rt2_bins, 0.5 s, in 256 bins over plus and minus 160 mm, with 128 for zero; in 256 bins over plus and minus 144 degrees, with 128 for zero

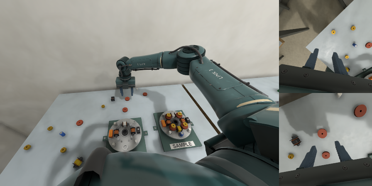R 558 -113 875, -1 1 -100, -32 -95 -1, 53. L 381 428 980, 0 0 -100, 36 -93 0, 40. Base. Camera 107 -30 1299, 69 -26 -68, -35 -94 0

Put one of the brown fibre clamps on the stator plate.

0 139 127 112 128 128 128 131 128 128 128 128 128 128 162 128 128 128
